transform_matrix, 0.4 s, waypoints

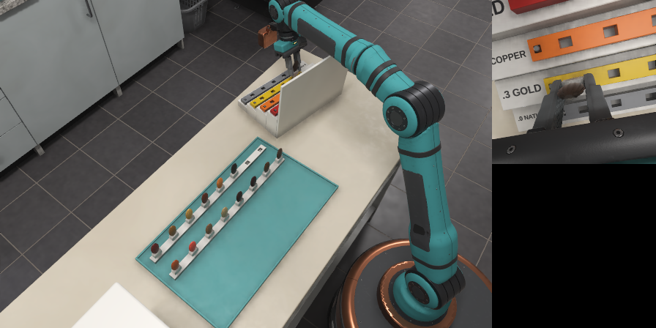R 837 -157 97, -34 3 -94, 6 100 1, 25. Base. Camera 150 753 1096, 42 -41 -81, -70 -72 0
matrix: -0.939 0.060 -0.340 0.837 0.054 0.998 0.027 -0.157 0.341 0.007 -0.940 0.097; gripper: 0.025
base: 0.000 0.000 0.000

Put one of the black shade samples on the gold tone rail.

matrix: -0.939 0.059 -0.339 0.837 0.054 0.998 0.026 -0.157 0.340 0.007 -0.940 0.085; gripper: 0.017
